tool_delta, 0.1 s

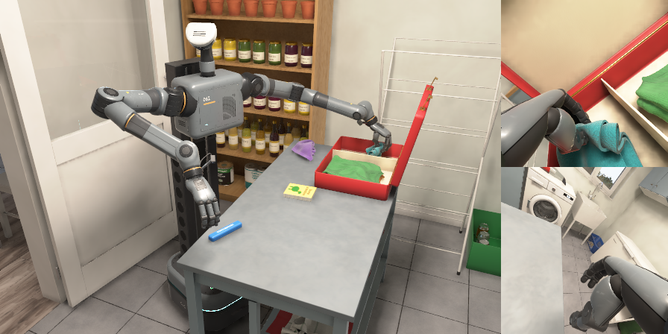R -150 761 1185, -1 100 0, 50 0 -87, 56, tips 16 11 124, 27 83 125, 6 83 124, -16 84 121. L 638 874 1964, 2 100 -2, -91 3 42, 5, tips 8 -36 122, 24 -55 124, 6 -61 126, -13 -55 122. Base. Camera 1748, -1 44 90, 100 2 0

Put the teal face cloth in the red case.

R500500500500500500499t500500500i500499500m500500500r500500500 L501486514502500499495t512470487i499516493m500512495r500505498 B500500500
